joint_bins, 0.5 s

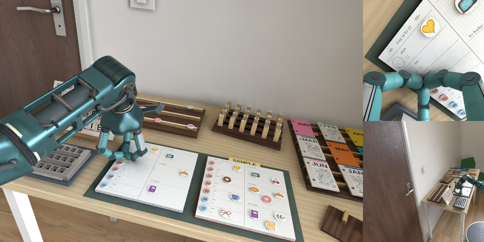R joints 24 -6 111 22 -71 145, 387 -91 9, 0 0 -100, -98 -18 0, 3, tips 0 -10 136, 9 5 136, -9 5 136. Torso joints 676. Base. Camera -62 -282 410, 85 11 -51, 18 -98 8

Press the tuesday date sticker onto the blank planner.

128 128 133 127 123 130 6 128 128 128 128 128 128 128 128 128 128 128 128 128
